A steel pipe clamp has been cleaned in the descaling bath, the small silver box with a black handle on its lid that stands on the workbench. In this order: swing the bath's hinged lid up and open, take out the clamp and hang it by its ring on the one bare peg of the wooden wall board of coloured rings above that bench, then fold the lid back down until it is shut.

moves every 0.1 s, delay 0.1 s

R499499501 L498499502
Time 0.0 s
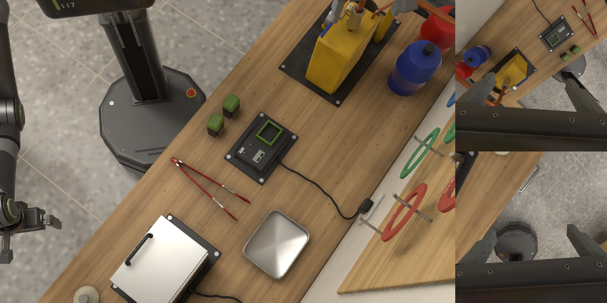C572 R375803296500600500401500486110e356773363 L564700385500600500401500486110e533658451

L498500502
L498502503499501501500
L497507504497502504500
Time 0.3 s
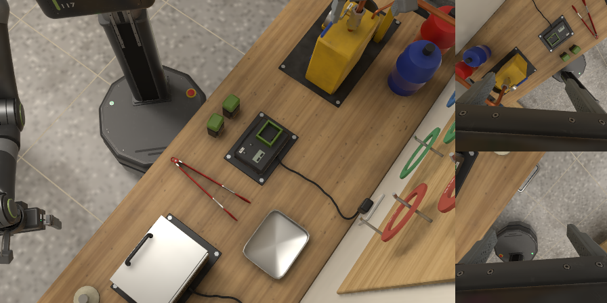C572 R375802296500600500401500486110e357773363 L564700385500600500401500486110e533658451

L497512505495503507500
R499499502 L495517505494504509500
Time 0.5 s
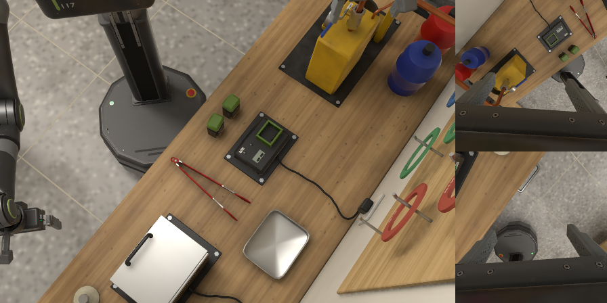C572 R375803296500600500401500486110e357773363 L563701385497600498401497487110e535660453

L492521503493506510500
L487523499491508512500
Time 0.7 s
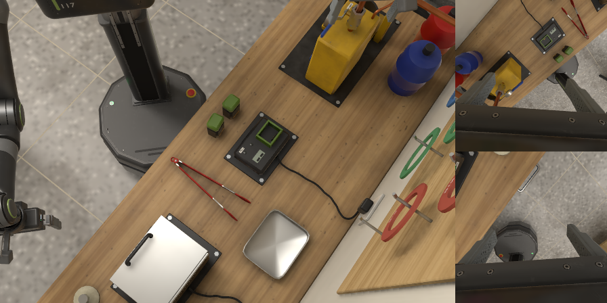C572 R375802296500600500401500486110e357773363 L563705386490599494401490491110e539665456

L480524494490509513500
L474524490490511513500
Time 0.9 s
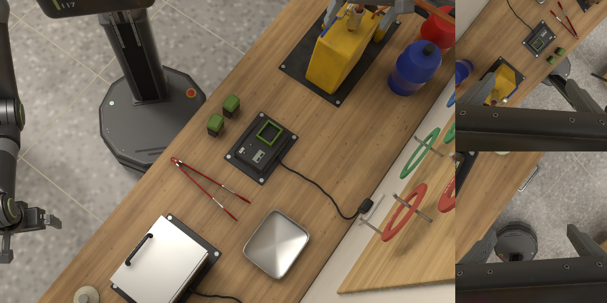C572 R375802296500600500401500486110e357773363 L561711386481597488402481498110e545674459

L469523486489513513500
L464519484488514513500e520550491
